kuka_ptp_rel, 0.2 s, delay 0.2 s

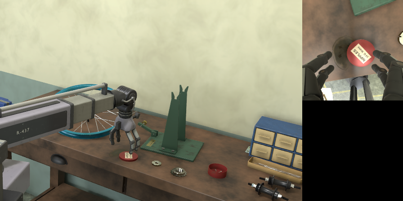R joints 32 89 94 2 -84 89, 641 -357 54, 11 -3 -99, -51 -86 -3, 90, tips 18 -53 147, 18 53 147, -18 53 147, -18 -54 147. Torso joints 848. Camera -943 -600 831, 94 9 -33, 12 -99 10

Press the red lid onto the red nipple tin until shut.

PTP_REL {A1 0.15, A2 1.0, A3 1.0, A4 0.08, A5 -0.31, A6 -0.17}
GRIP(90.2)
